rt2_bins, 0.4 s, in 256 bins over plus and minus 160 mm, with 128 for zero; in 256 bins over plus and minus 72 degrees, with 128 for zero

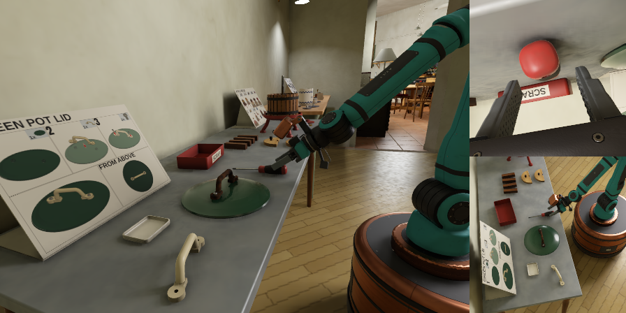R 552 -232 40, 64 -50 -58, 61 79 0, 58. Camera 924 527 319, -27 -92 -28, -96 29 -5

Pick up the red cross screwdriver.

0 128 128 114 128 128 128 120
